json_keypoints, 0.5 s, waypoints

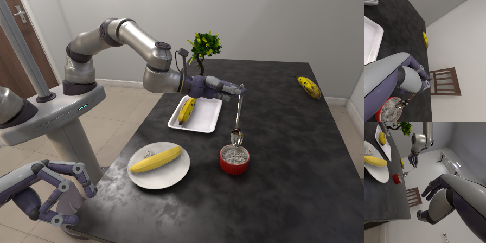R 750 -236 184, 74 35 -58, 3 84 54, 41, tips 16 23 136, 25 80 138, 5 80 138, -11 31 88. L 835 246 213, 99 9 -5, 10 -88 46, 0, tips 16 -45 136, 23 -57 138, 5 -58 137, -11 -28 70. Camera 1052 -283 523, -52 61 -59, 79 61 -6
{"right": {"points": [661.5, -278.1, 253.8, 749.0, -261.6, 167.8, 750.7, -210.7, 200.7], "thumb": [16.4, 22.8, 136.4], "index": [25.1, 80.0, 138.0], "middle": [5.5, 79.8, 137.7], "ring": [-10.9, 30.6, 87.8]}, "left": {"points": [715.3, 235.4, 218.7, 835.7, 237.4, 217.6, 833.6, 255.0, 208.5], "thumb": [16.4, -45.4, 136.1], "index": [22.9, -57.3, 138.0], "middle": [5.5, -57.6, 136.9], "ring": [-11.0, -27.9, 70.3]}}

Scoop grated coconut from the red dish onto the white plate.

{"right": {"points": [661.5, -278.1, 253.8, 749.0, -261.5, 167.9, 750.7, -210.8, 200.6], "thumb": [16.5, 22.3, 136.3], "index": [24.6, 79.4, 137.9], "ring": [-10.8, 30.6, 88.0]}, "left": {"points": [714.8, 236.5, 197.3, 835.2, 238.5, 196.2, 833.2, 256.1, 187.1], "thumb": [20.4, -73.4, 123.1], "index": [20.9, -35.4, 127.1], "middle": [5.5, -45.6, 130.9], "ring": [-11.0, -28.0, 70.0]}}
